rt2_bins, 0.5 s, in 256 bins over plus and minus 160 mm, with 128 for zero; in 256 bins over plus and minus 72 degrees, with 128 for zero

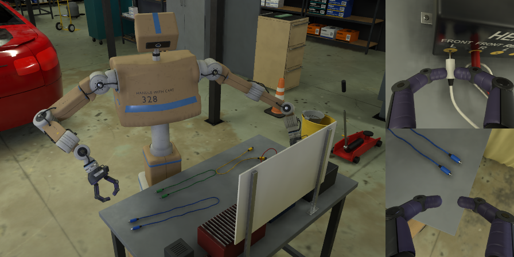R 382 -311 101, 47 39 -79, 64 -77 0, 22, tips 0 -19 130, 0 19 131. L 364 668 34, 60 1 -80, 35 -90 25, 8, tips 0 14 130, 0 -11 130. Base. Camera 1568 -352 1054, -83 29 -48, 33 94 -1

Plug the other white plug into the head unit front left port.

0 128 128 128 128 128 128 211 128 128 128 128 128 128 131 129 128 128 128 128 255 128 124 126 128 133 124 128 128 128
